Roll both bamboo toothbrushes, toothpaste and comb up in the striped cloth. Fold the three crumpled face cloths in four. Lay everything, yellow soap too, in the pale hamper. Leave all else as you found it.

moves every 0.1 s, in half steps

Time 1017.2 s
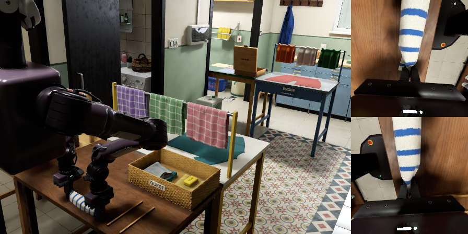C520 R424711516500600500562500578007e478602484 L382710551500600500438500422005e331593579

hold
L501500498
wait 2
L498500499
R501500498500500500497
hold
L499502497
hold
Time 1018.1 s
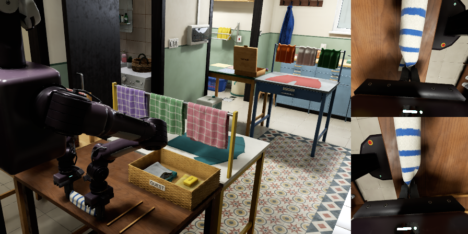C520 R424711516500600500562500578004e478602484 L382710551500600500438500422004e331593579

hold
R502502497 L499500497
hold
R502500497
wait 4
R499496497 L498496499
R499492497 L498492499
R501488498 L501490498
R501486498 L501490498
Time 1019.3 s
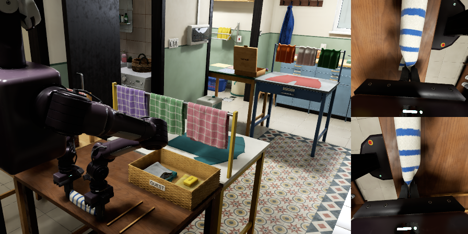C520 R425710517500600500562500578004e479601484 L382709551500600500438500422004e331592580

R502484497 L501486498
R502482497 L501482498
R504482498 L501480498
R504482498 L504480498
R504482498 L504482498
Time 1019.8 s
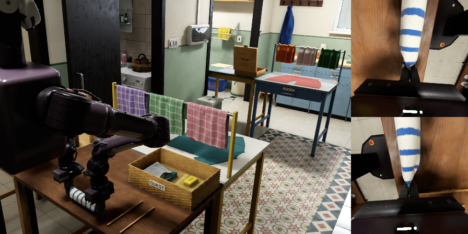C520 R425705517500600500562500578004e480599483 L383705552500600500438500422004e330590580

R504480498 L504480498
R508476498 L507476500
R513472498 L512472500
R514472499 L514470499
R514472499 L514472499
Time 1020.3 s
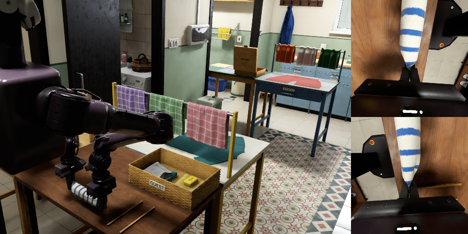C520 R428699517500600500562500578004e483595482 L385698552500600500438500422004e330587581

R513470498 L514472499
R514470499 L513470498
R514472499e514474496 L513470498
R514472499 L513470501
R513472498 L513470501e516482505
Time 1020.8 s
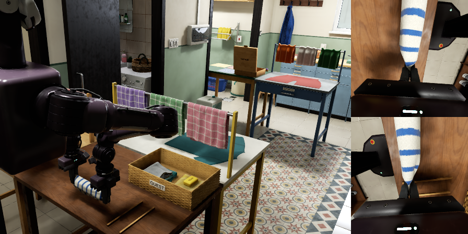C520 R431691517500600500562500578004e487590480 L389690552500600500438500422004e332584582

R514470499 L514472499
R519472499 L516474500
R523474500 L521474500
R523476500 L523474500
R523476500 L523474500
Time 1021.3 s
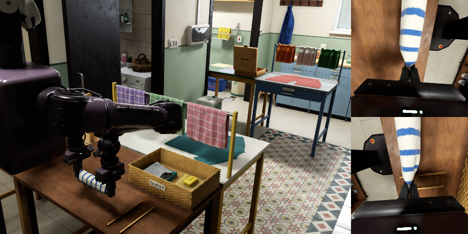C520 R437684518500600500562500578004e490585477 L395683553500600500438500422004e336581583

R523474500 L522474501
R523474500 L523474500
R523476500 L522476501
R523476500 L522476501
R523474500 L523474500
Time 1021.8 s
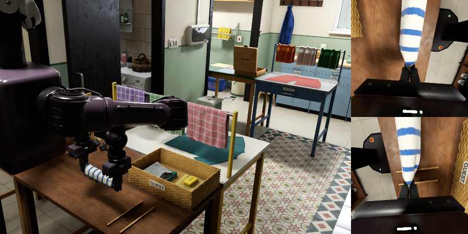C520 R443677519500600500562500578004e494580473 L401676554500600500438500422004e340578583

R523474500 L523474500
R523476500 L522474501
R521476500 L521476500
R512484500 L512486500
hold
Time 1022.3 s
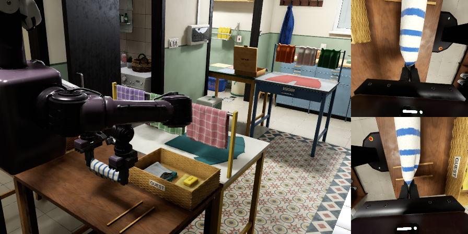C520 R449671519500600500562500578004e496576469 L407671554500600500438500422004e345576583

hold
hold
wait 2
L497498498
hold
hold
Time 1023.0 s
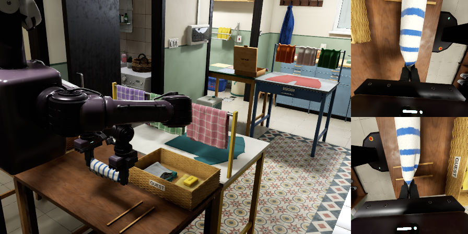C520 R449671519500600500562500578004e496576469 L407671554500600500438500422004e344576583

hold
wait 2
B502500500
B510500500
B521500500
B530500500
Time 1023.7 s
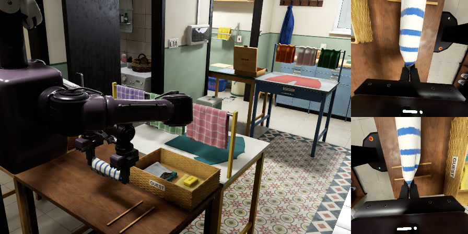C520 R451671522500600500562500578004e498576473 L409670557500600500438501422004e347576586

B537500500
B540500500
R499498497 B540500500
B536500500
R495496493503500499500 B529500500
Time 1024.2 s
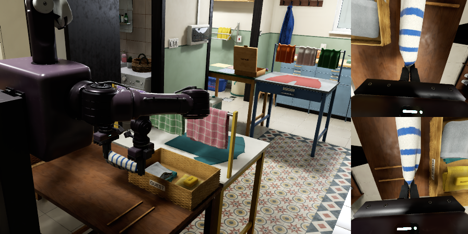C520 R464671538500600499562501578004e512576489 L422671573500600500438500422004e360576603

B520500500
B510500500
hold
hold
R511496497 L512498495e522492499 B500500500
